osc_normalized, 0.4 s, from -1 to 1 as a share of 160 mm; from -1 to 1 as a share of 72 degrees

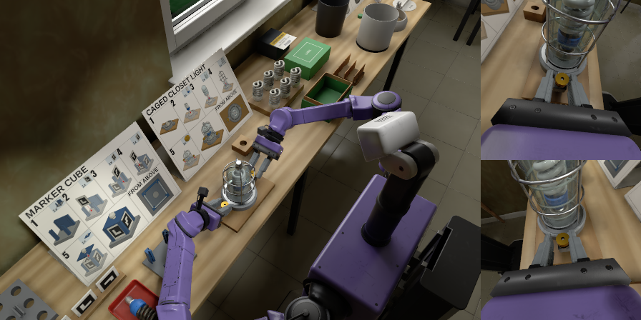R 494 -138 60, -3 84 -54, 100 4 0, 32. L 494 32 59, 3 -84 -54, -100 -4 1, 31. Base. Camera 28 540 1153, 38 -49 -78, -79 -61 -1

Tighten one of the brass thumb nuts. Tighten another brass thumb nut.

[0.033, 0.142, 0.001, 0.002, -0.003, 0.000, 0.33, -0.031, -0.141, 0.002, 0.000, 0.000, 0.000, 0.35, 0.000, 0.000, 0.000]
